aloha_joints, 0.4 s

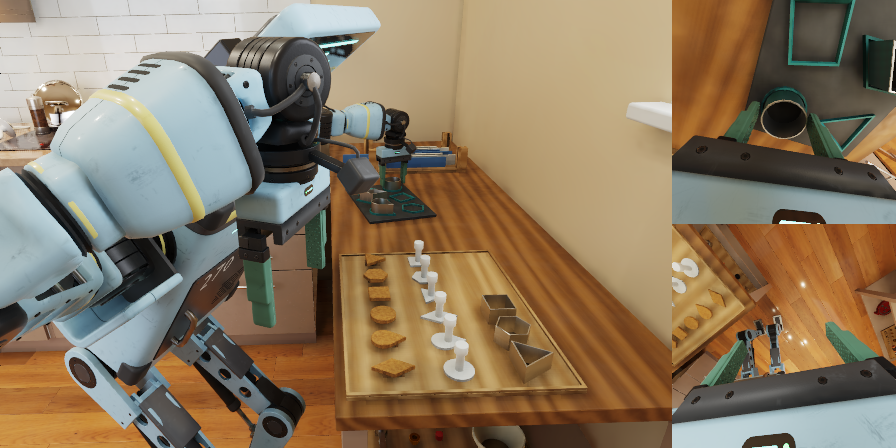R joints 159 57 -87 118 125 -109 68, 378 -261 296, 0 0 -100, 0 -100 0, 110. L joints 114 104 -89 53 -84 85 -99, 193 842 42, -1 1 -100, -74 -68 0, 66. Torso joints 310. Base. Camera 583 -637 549, -35 85 -40, 93 37 -2
[1.982, 1.821, -1.549, 0.933, -1.471, 1.479, -1.721, 0.60, 2.782, 0.993, -1.513, 2.054, 2.174, -1.904, 1.178, 1.00, 0.310, 0.000, 0.000, 0.000]

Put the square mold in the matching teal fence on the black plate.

[1.995, 1.857, -1.345, 1.053, -1.587, 1.656, -1.629, 0.60, 2.787, 0.991, -1.510, 2.050, 2.178, -1.909, 1.178, 1.00, 0.308, 0.000, 0.000, 0.000]
